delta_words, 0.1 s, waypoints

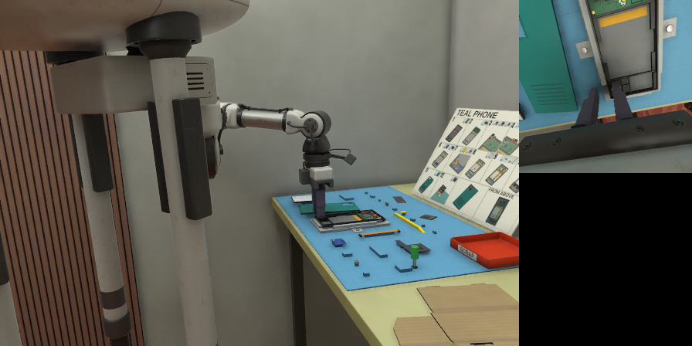R 134 318 1011, 1 100 -1, 16 -1 -99, 22. Base. Camera 346, -1 20 98, 100 6 0

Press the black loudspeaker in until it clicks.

R down 6 tipaway 0 open 1 B500500500
